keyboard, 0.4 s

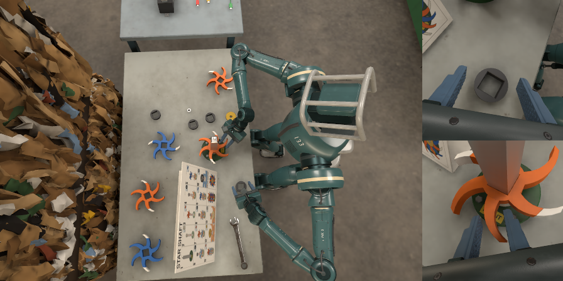R 81 1269 326, -40 82 -41, -69 1 72, 31. L 160 1285 112, -20 74 64, 95 -1 30, 72. Base. Camera 1332, 1 97 26, 100 -1 0

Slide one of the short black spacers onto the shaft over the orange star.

R> d17 r55 w29
